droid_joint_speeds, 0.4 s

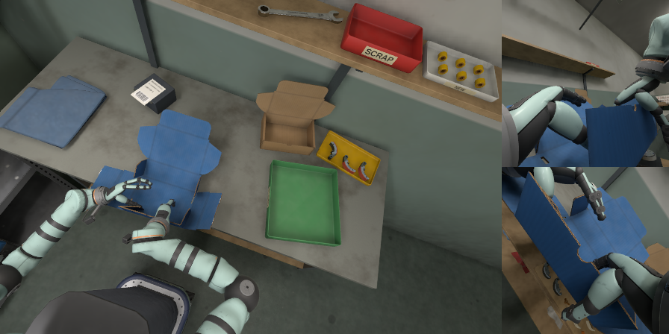R joints 63 35 -69 112 57 -102 106, 460 -30 863, 4 -6 -100, 98 21 3, 78, tips 13 -4 104, 17 87 105, 4 86 105. L joints 16 16 -10 92 125 -49 -38, 491 66 904, 15 -92 -37, -67 18 -72, 81, tips 11 9 104, 18 -85 105, 3 -89 105. Torso joints 250. Base. Camera 329 -245 1757, 43 0 -90, 32 -94 15

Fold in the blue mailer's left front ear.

[0.00, 0.00, 0.00, 0.00, 0.01, -0.01, 0.00, 0.22, 0.000, 0.000, 0.000, 0.000, 0.000, 0.000, 0.000, 0.000, 0.000, -0.07, 0.12, 0.14, 0.08, -0.02, 0.18, 0.00, 0.00, 0.003, 0.000, 0.000, 0.000, 0.000, 0.000, 0.000, 0.000, 0.000, -0.002, 0.000, 0.000, 0.000]
